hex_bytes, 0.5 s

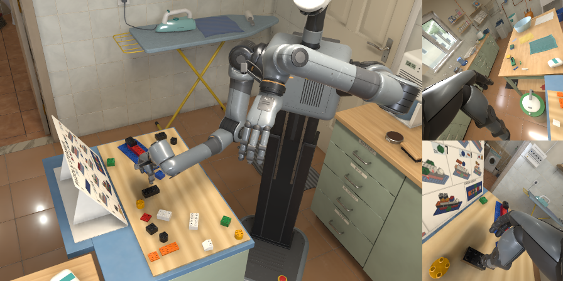R -190 1103 1171, 0 100 0, -47 0 89, 53, tips 16 12 123, 27 81 124, 6 81 124, -13 40 67. L 141 653 826, 0 100 0, 35 0 94, 96, tips 17 13 122, 29 -106 123, 6 -107 125, -18 -107 121. Camera 1191, 3 62 79, 100 -5 0

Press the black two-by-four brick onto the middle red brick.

8127139338027FF6E8721800800800800800800800800800800800800800800800800800800000800800800800800800800800800800800800
